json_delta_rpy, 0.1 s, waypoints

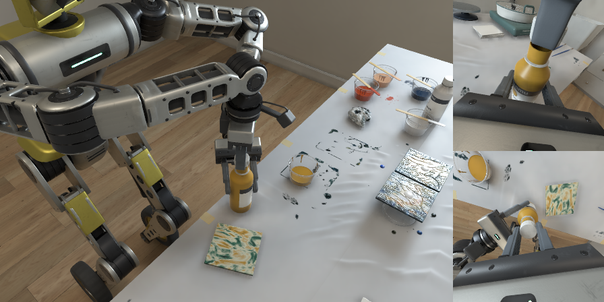R 451 109 920, 0 0 -100, 53 -85 0, 31. L 455 107 826, 66 -67 -34, -71 -70 0, 53. Camera 772 -324 1460, -46 55 -69, 77 64 0

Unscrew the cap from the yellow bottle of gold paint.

{"right": {"position": {"x": -1.2, "y": -14.2, "z": 20.0}, "grip": 0.00}, "left": {"position": {"x": 0.1, "y": -0.2, "z": -0.5}, "rotation": {"roll": -0.1, "pitch": 0.2, "yaw": 0.0}, "grip": 0.39}}
